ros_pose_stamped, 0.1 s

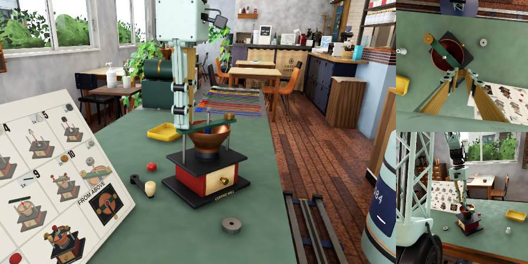R 641 94 205, 0 0 -100, 5 100 0, 25. Camera 503 673 380, 17 -93 -34, -98 -19 2
pose: {position: {x: 0.6409, y: 0.0941, z: 0.2050}, orientation: {x: 0.026, y: 1.000, z: -0.001, w: 0.000}}
gripper: {position: 0.0248}

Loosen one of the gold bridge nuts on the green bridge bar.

pose: {position: {x: 0.6404, y: 0.0953, z: 0.2047}, orientation: {x: 0.027, y: 1.000, z: -0.001, w: -0.001}}
gripper: {position: 0.0001}
